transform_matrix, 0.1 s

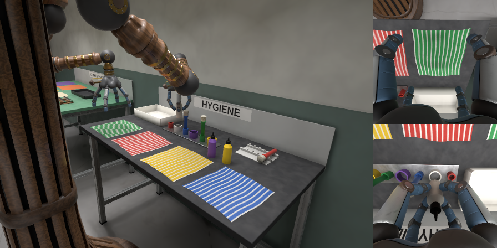R 713 158 159, 0 0 -100, 71 70 0, 33, tips 0 -27 179, 28 0 180, 0 26 180, -26 0 179. L 420 451 169, 0 0 -100, -71 71 0, 195, tips 0 110 179, 110 0 179, 0 -110 179, -110 0 179. Base. Camera -211 -836 529, 67 67 -33, 71 -70 2
right matrix: -0.703 0.711 0.004 0.713 0.711 0.703 -0.005 0.158 -0.007 0.000 -1.000 0.159; gripper: 0.033; thumb: 0.000 -0.027 0.179; index: 0.028 0.000 0.180; middle: 0.000 0.026 0.180; ring: -0.026 0.000 0.179
left matrix: -0.709 -0.705 -0.001 0.420 -0.705 0.709 -0.001 0.451 0.001 0.000 -1.000 0.169; gripper: 0.195; thumb: 0.000 0.110 0.179; index: 0.110 0.000 0.179; middle: 0.000 -0.110 0.179; ring: -0.110 0.000 0.179
base: 0.000 0.000 0.000

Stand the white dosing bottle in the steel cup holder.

right matrix: -0.703 0.712 0.002 0.706 0.712 0.703 -0.001 0.159 -0.002 0.001 -1.000 0.133; gripper: 0.019; thumb: 0.000 -0.016 0.175; index: 0.013 -0.001 0.173; middle: 0.001 0.012 0.173; ring: -0.015 0.000 0.174
left matrix: -0.709 -0.705 -0.001 0.420 -0.705 0.709 0.000 0.451 0.001 0.001 -1.000 0.169
